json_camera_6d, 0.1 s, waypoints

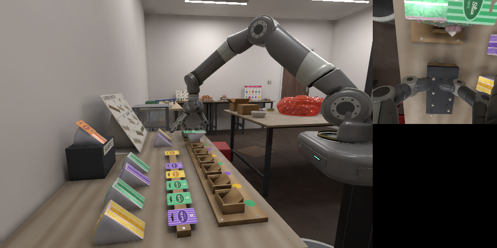R 39 38 1039, 0 98 18, -99 2 -13, 13, tips 0 -19 158, 30 122 159, 0 17 160, -30 123 159. Base. Camera 1071, -1 -98 -19
{"arm": {"position": [0.039, 0.038, 1.039], "rotation": [0.130, 0.182, -0.975, -0.992, 0.023, -0.128], "gripper": 0.013, "thumb": [0.000, -0.019, 0.158], "index": [0.030, 0.122, 0.159], "middle": [0.000, 0.017, 0.160], "ring": [-0.030, 0.123, 0.159]}, "base": [0.000, 0.000, 0.000]}

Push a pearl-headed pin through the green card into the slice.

{"arm": {"position": [0.039, 0.046, 1.041], "rotation": [0.138, 0.180, -0.974, -0.990, 0.031, -0.135], "gripper": 0.014, "thumb": [0.000, -0.019, 0.158], "index": [0.030, 0.126, 0.156], "middle": [0.000, 0.017, 0.160], "ring": [-0.030, 0.126, 0.156]}, "base": [0.001, 0.000, 0.000]}
